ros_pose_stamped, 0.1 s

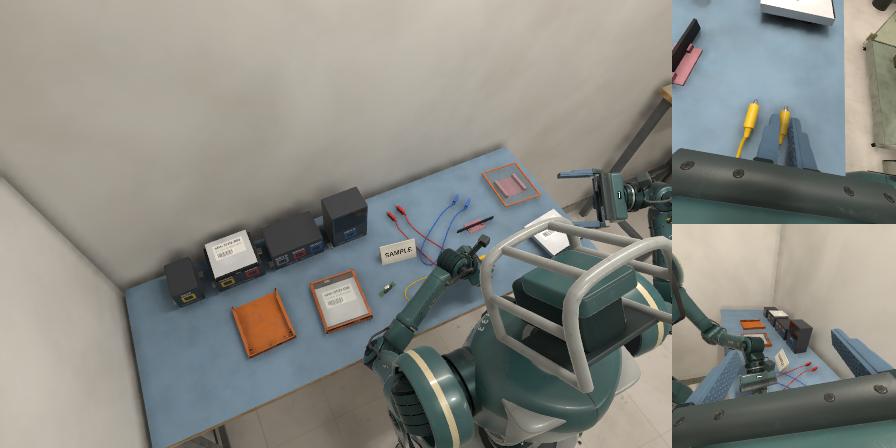R 315 -309 332, 42 91 -7, 85 -37 37, 110. L 346 -197 20, 1 -71 -70, -100 -2 1, 12. Base. Camera -62 410 1196, 52 -19 -83, -39 -92 -4
right_pose: {position: {x: 0.3153, y: -0.3089, z: 0.3315}, orientation: {x: -0.530, y: -0.504, z: -0.634, w: 0.251}}
right_gripper: {position: 0.1100}
left_pose: {position: {x: 0.3461, y: -0.1966, z: 0.0204}, orientation: {x: 0.659, y: -0.644, z: 0.274, w: 0.274}}
left_gripper: {position: 0.0117}
base: {forward: 0.0000, left: 0.0000, turn_left: 0.000}

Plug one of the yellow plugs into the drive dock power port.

left_pose: {position: {x: 0.3463, y: -0.1965, z: 0.0203}, orientation: {x: 0.660, y: -0.644, z: 0.274, w: 0.274}}
left_gripper: {position: 0.0005}
base: {forward: -0.0003, left: 0.0001, turn_left: 0.000}
